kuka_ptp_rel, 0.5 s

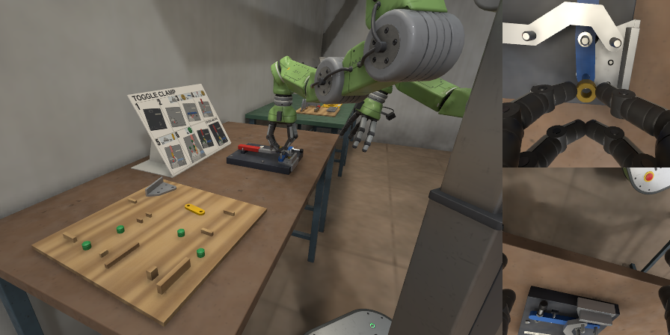R joints -5 -49 65 93 156 122 -8, 371 -98 111, 15 31 -94, -91 42 0, 126, tips 18 -74 147, 18 74 147, -18 74 147, -18 -74 147. L joints -7 -34 91 40 41 -119 92, 451 154 89, 0 0 -100, -70 -71 0, 14, tips 18 15 146, 18 -15 146, -18 -6 146, -18 6 146. Torso joints 796. Base. Camera -330 617 391, 84 -38 -39, -40 -91 1

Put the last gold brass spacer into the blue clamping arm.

L: PTP_REL {A1 0.12, A2 -0.25, A3 -0.16, A4 0.22, A5 -0.17, A6 0.30, A7 -0.29}
L: GRIP(0.2)
